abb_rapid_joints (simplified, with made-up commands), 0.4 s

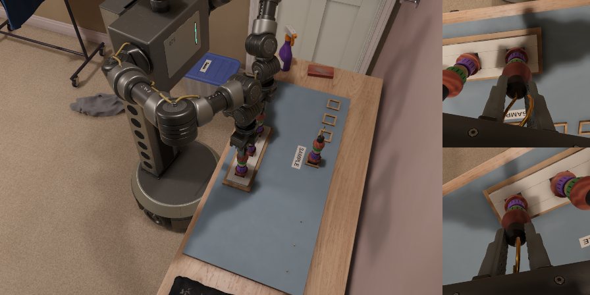R joints 109 27 -104 109 -80 14 173, 497 -189 182, 0 -1 -100, 3 100 -1, 23. L joints 129 -7 -132 106 -36 26 -169, 460 12 181, 0 -1 -100, 17 99 -1, 23. Torso joints 749. Camera 825 -878 1236, -31 51 -81, 86 52 0
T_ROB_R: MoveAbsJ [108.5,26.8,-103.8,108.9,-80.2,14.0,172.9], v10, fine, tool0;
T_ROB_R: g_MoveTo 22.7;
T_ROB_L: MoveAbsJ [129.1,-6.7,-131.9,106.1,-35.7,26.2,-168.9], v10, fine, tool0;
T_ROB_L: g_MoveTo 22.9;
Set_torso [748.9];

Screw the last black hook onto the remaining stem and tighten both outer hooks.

T_ROB_R: MoveAbsJ [114.7,25.1,-113.7,110.0,-70.9,16.5,153.1], v100, fine, tool0;
T_ROB_R: g_MoveTo 48.3;
T_ROB_L: MoveAbsJ [127.6,-5.5,-129.4,105.8,-39.4,25.8,-148.6], v30, fine, tool0;
T_ROB_L: g_MoveTo 50.1;
